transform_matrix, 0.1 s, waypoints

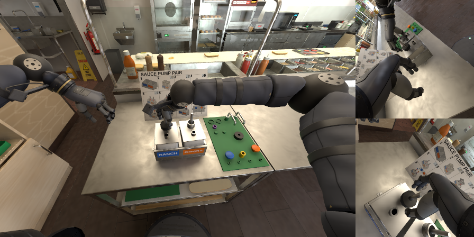R 493 79 183, 0 0 -100, 81 59 0, 57, tips 15 11 125, 24 83 126, 7 83 126, -10 40 61, -22 40 54. L 441 322 232, -1 0 -100, -10 100 0, 44, tips 15 -17 124, 23 -76 126, 6 -77 125, -10 -40 66, -21 -39 59. Base. Camera 132 5 562, 71 4 -71, 6 -100 0
right matrix: -0.587 0.810 -0.003 0.493 0.810 0.587 -0.003 0.079 0.000 -0.004 -1.000 0.183; gripper: 0.057; thumb: 0.015 0.011 0.125; index: 0.024 0.083 0.126; middle: 0.007 0.083 0.126; ring: -0.010 0.040 0.061; little: -0.022 0.040 0.054
left matrix: -0.995 -0.097 -0.010 0.441 -0.097 0.995 0.002 0.322 0.010 0.003 -1.000 0.232; gripper: 0.044; thumb: 0.015 -0.017 0.124; index: 0.023 -0.076 0.126; middle: 0.006 -0.077 0.125; ring: -0.010 -0.040 0.066; little: -0.021 -0.039 0.059
base: 0.000 0.000 0.000

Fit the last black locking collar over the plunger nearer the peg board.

right matrix: -0.587 0.810 -0.003 0.495 0.810 0.587 -0.003 0.066 -0.001 -0.004 -1.000 0.221; gripper: 0.058; thumb: 0.015 0.010 0.125; middle: 0.007 0.084 0.126; ring: -0.010 0.040 0.062; little: -0.021 0.039 0.057
left matrix: -0.996 -0.091 -0.012 0.441 -0.091 0.996 0.005 0.321 0.011 0.006 -1.000 0.232; gripper: 0.045; ring: -0.010 -0.040 0.065
